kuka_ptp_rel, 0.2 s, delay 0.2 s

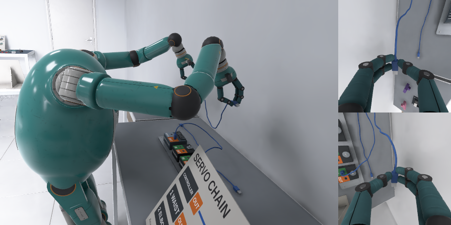R joints 79 55 -40 97 65 -97 49, 582 -212 320, 51 1 -86, 86 1 51, 7, tips 0 -13 145, 12 10 146, -12 12 147. L joints 80 55 -41 97 65 -97 49, 582 215 313, 50 1 -86, -86 1 -50, 7, tips 0 14 145, 12 -8 146, -12 -11 147. Torso joints 486. Base. Camera 70 -992 582, 29 90 -34, 96 -29 5

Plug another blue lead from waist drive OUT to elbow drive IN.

R: PTP_REL {A1 0.17, A2 -0.30, A3 -0.19, A4 -0.41, A5 -0.14, A6 0.01, A7 -0.10}
R: GRIP(0.0)
L: PTP_REL {A1 -0.10, A2 0.01, A3 0.00, A4 -0.35, A5 0.00, A6 0.22, A7 -0.30}
L: GRIP(0.0)
SET_base({forward -44.7, left -29.9, turn_left -0.12})
